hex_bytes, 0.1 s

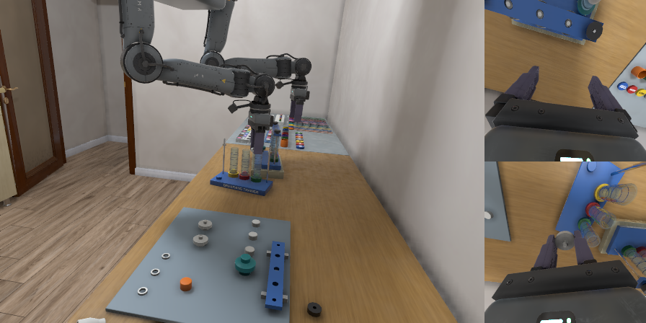R 64 269 966, 0 100 0, -22 0 98, 34. L 243 206 1286, 0 100 0, -2 0 100, 94. Base. Camera 428, 2 31 95, 100 -6 0

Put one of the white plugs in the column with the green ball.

78E8D47D57FB7FD7D6FFC800800800800800800000800800800
